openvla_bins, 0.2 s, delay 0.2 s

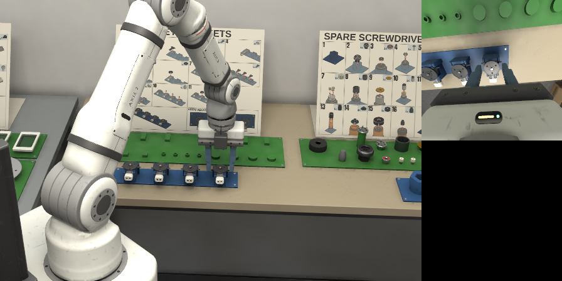R 24 63 1773, -1 84 54, 100 3 -2, 46. Base. Camera 1024, 2 -85 -52

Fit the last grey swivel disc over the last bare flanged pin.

124 108 112 128 128 128 186 128 128 128
